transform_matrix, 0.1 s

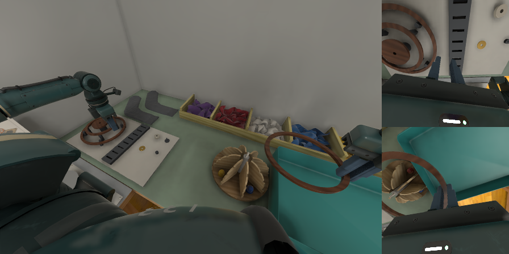R 408 -245 1027, 0 0 -100, -17 -98 0, 10. L 332 541 932, 0 0 -100, -26 -96 0, 24. Base. Head 26 43. Camera 104 36 1325, 66 32 -68, 44 -90 0
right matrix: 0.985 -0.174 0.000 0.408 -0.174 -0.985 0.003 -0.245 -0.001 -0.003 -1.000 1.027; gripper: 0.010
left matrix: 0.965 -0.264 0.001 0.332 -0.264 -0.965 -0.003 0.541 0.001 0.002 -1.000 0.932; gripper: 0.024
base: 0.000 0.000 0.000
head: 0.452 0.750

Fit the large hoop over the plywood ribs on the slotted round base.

right matrix: 0.985 -0.174 0.000 0.409 -0.174 -0.985 0.005 -0.245 -0.001 -0.005 -1.000 1.027; gripper: 0.000
left matrix: 0.984 -0.178 -0.002 0.331 -0.178 -0.984 0.001 0.571 -0.002 -0.001 -1.000 0.909
head: 0.450 0.747
